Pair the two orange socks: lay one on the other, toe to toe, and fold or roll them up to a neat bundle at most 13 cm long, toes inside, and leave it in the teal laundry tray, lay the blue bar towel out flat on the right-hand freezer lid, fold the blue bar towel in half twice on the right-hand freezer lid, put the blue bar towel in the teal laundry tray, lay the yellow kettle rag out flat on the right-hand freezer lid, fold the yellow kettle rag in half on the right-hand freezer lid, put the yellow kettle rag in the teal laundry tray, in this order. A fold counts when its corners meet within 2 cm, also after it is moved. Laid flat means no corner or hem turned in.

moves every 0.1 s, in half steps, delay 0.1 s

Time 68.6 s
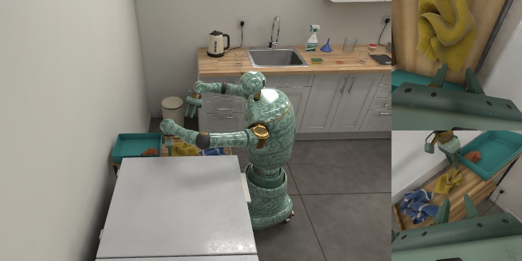C538 R482770635463565433413500548033e549764719 L453806580500600503506503400044e505738529

L501534498
L502520501
L502506501
L502502501500502500500
hold
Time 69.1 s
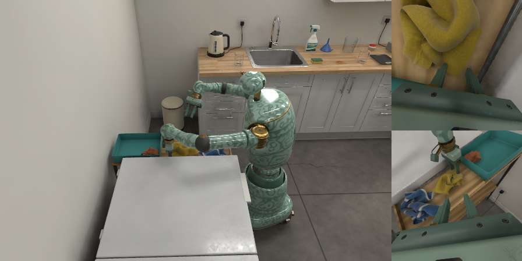C538 R482770635463564433413500548033e549764719 L453812580500600503506503400044e505741529

hold
L501502503502500501491
L500502506502500501482
L501502509
L500502511500500500490
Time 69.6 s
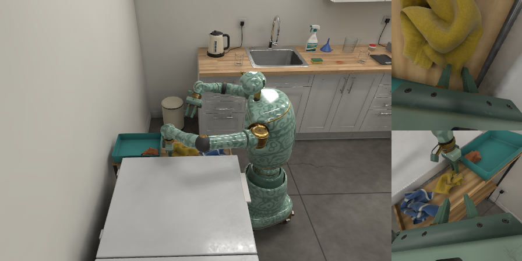C538 R482770635463565433413500548033e549764719 L453812580500600503505503400026e505741530

L500502511
L501502509500500500492
L501502509
L501502509500500500495
L501502509
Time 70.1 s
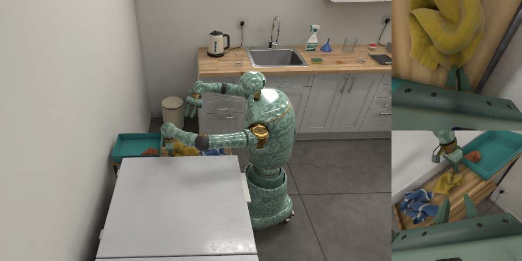C538 R482770635463564433413500548033e549764719 L453812583500600503505503400002e504741532

L500502506
hold
L504496501
L509476503
L515454506
